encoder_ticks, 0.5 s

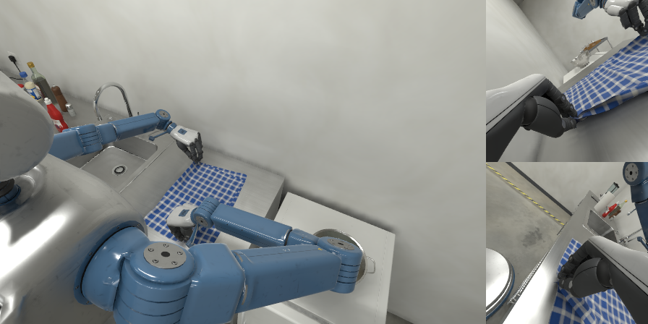R joints 55 42 -100 124 49 -41 -2, 398 5 112, 1 1 -100, 0 100 1, 0, tips 22 58 176, 33 71 178, 10 72 177, -14 57 87, -30 57 78. L joints 53 28 -61 38 128 -75 -105, 807 210 105, -1 -43 -90, 0 90 -43, 0, tips 22 -51 178, 36 -69 178, 12 -71 179, -14 -61 79, -31 -59 72. Torso joints 636. Camera -10 -437 1149, 63 29 -72, 45 -89 3
2672,2525,910,3455,2603,1580,2029,0,22,58,176,33,71,178,10,72,177,-14,57,87,-30,57,78,2650,2362,1350,2479,3503,1190,856,0,22,-51,178,36,-69,178,12,-71,179,-14,-61,79,-31,-59,72,636

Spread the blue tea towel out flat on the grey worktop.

2687,2572,924,3478,2625,1580,2037,0,26,91,161,29,56,171,7,58,169,-14,59,81,-30,59,72,2650,2361,1351,2477,3503,1189,855,0,25,-90,162,28,-54,171,7,-55,169,-14,-62,79,-30,-59,72,636
